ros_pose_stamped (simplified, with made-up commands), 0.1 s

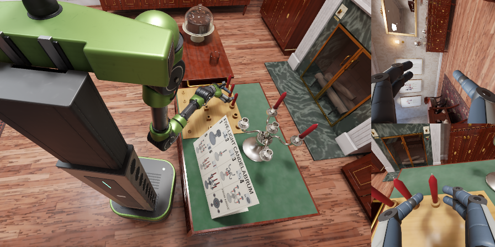R 463 -545 913, 22 -84 -50, -97 -25 0, 38, tips 0 -28 145, 12 26 146, -12 27 146. L 501 326 1083, 95 24 -18, -17 -4 -98, 80, tips 0 49 146, 12 -48 147, -12 -48 147. Base. Camera -347 -345 1817, 53 5 -85, 12 -99 2
right_pose: {position: {x: 0.4629, y: -0.5448, z: 0.9133}, orientation: {x: 0.682, y: -0.532, z: 0.397, w: 0.307}}
right_gripper: {position: 0.0377}
right_thumb: {thumb_x: 0.0000, thumb_y: -0.0282, thumb_z: 0.1453}
right_index: {index_x: 0.0115, index_y: 0.0265, index_z: 0.1462}
right_middle: {middle_x: -0.0115, middle_y: 0.0267, middle_z: 0.1462}
left_pose: {position: {x: 0.5013, y: 0.3262, z: 1.0828}, orientation: {x: -0.605, y: 0.473, z: -0.392, w: 0.506}}
left_gripper: {position: 0.0798}
left_thumb: {thumb_x: 0.0000, thumb_y: 0.0490, thumb_z: 0.1460}
left_index: {index_x: 0.0115, index_y: -0.0479, index_z: 0.1469}
left_middle: {middle_x: -0.0115, middle_y: -0.0479, middle_z: 0.1469}
base: {forward: 0.0000, left: 0.0000, turn_left: 0.000}

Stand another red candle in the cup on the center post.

right_pose: {position: {x: 0.4633, y: -0.5503, z: 0.9096}, orientation: {x: 0.685, y: -0.529, z: 0.398, w: 0.305}}
right_gripper: {position: 0.0379}
right_thumb: {thumb_x: 0.0000, thumb_y: -0.0277, thumb_z: 0.1453}
right_index: {index_x: 0.0115, index_y: 0.0266, index_z: 0.1461}
right_middle: {middle_x: -0.0115, middle_y: 0.0268, middle_z: 0.1462}
left_pose: {position: {x: 0.5012, y: 0.3262, z: 1.0829}, orientation: {x: -0.605, y: 0.473, z: -0.393, w: 0.506}}
left_gripper: {position: 0.0799}
left_thumb: {thumb_x: 0.0000, thumb_y: 0.0492, thumb_z: 0.1460}
left_index: {index_x: 0.0115, index_y: -0.0479, index_z: 0.1465}
left_middle: {middle_x: -0.0115, middle_y: -0.0479, middle_z: 0.1465}
base: {forward: -0.0002, left: 0.0000, turn_left: 0.000}
